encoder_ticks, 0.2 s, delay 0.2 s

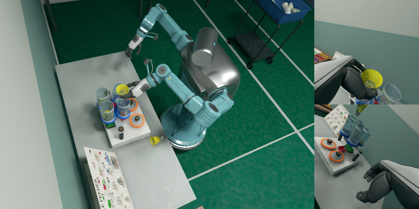R joints 127 82 -84 133 90 -80 37, 435 -297 302, 0 -1 -100, 96 28 -1, 42, tips 15 18 125, 21 76 125, 4 75 125. L joints 140 24 -99 101 66 -80 146, 621 47 440, 57 -51 -64, -67 -74 0, 32, tips 15 -15 125, 15 -78 125, 6 -45 63. Torso joints 191. Base. Camera 821 619 1330, -31 -43 -85, -91 40 13
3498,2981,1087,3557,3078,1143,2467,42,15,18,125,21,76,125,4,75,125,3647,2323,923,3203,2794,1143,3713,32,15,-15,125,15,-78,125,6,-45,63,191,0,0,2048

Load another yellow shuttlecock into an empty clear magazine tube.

3498,2981,1087,3557,3078,1144,2466,42,15,18,125,21,76,125,4,75,125,3632,2343,917,3247,2770,1146,3737,17,15,-23,124,16,-69,124,6,-45,63,191,0,0,2048
